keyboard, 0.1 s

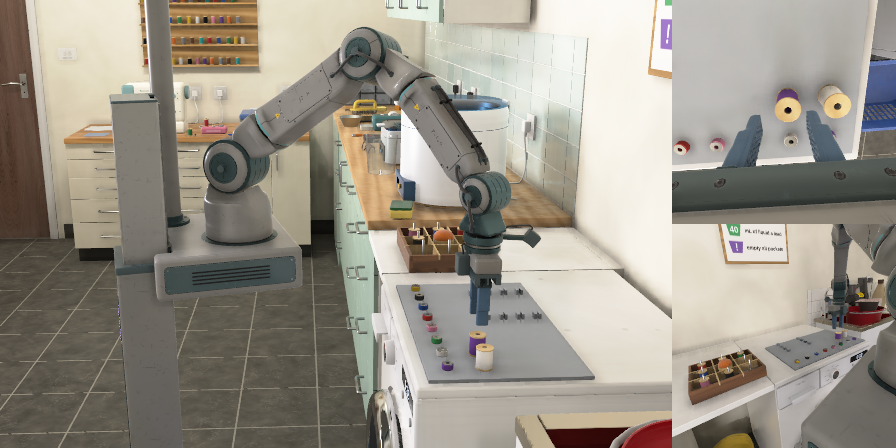R 257 537 1331, -1 100 0, 4 0 -100, 44. Base. Camera 624, 0 27 96, 100 0 0

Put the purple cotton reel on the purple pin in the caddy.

> a1 f2 s1
